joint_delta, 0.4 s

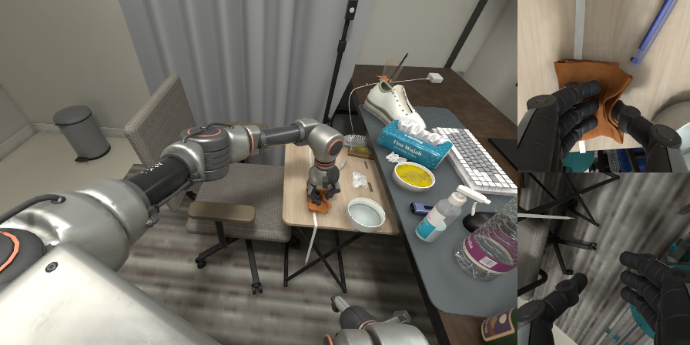R joints -18 -6 -40 132 -17 -97 156, 351 -64 667, 35 21 -91, -55 -74 -38, 36, tips 0 -28 145, 23 26 147, 0 26 147, -23 26 147. L joints 70 15 -83 47 -101 72 -37, 685 94 677, 6 -12 -99, 37 -92 13, 10, tips 0 15 145, 23 -13 146, 0 -13 146, -23 -13 147. Torso joints 580. Base. Head 28 45. Camera 122 38 1312, 63 33 -71, 47 -88 0

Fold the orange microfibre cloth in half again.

Rt500500500i500500500m500500500r500500500 L502488501486500501497510t500506500i500493500m500493500r500494500 B500500500 E499500
